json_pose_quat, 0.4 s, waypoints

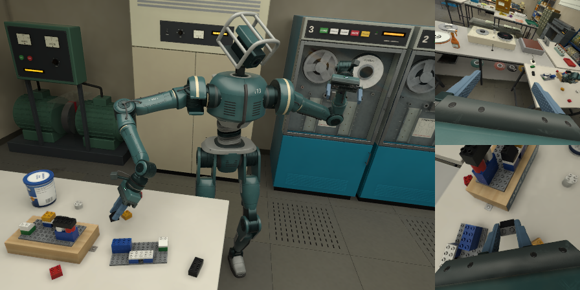R 436 -553 84, 19 -57 -80, -95 -31 0, 30. L 330 356 513, 80 -42 -43, -45 -89 3, 110. Base. Camera 1333 -388 818, -87 20 -44, 19 98 7
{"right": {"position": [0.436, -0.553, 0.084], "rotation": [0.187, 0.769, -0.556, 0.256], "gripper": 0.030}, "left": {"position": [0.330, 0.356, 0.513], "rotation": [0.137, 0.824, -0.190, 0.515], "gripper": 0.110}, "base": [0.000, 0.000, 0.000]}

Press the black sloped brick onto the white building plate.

{"right": {"position": [0.497, -0.525, 0.086], "rotation": [0.126, 0.872, -0.370, 0.294], "gripper": 0.000}}
